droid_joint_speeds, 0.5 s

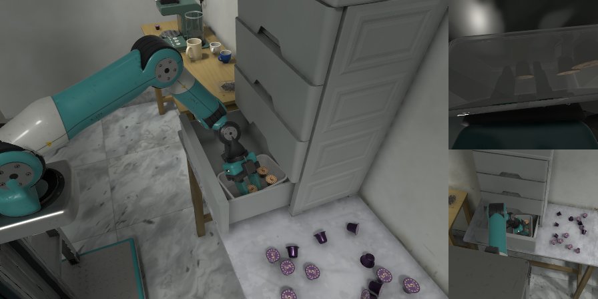R joints -15 67 87 37 18 71, 759 -116 30, 20 -54 -82, 94 34 0, 36. Torso joints 690. Camera 476 -636 748, 26 68 -69, 93 -36 0

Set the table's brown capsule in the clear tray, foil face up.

[0.00, 0.00, 0.00, 0.00, 0.00, 0.00, 0.51, 0.000]
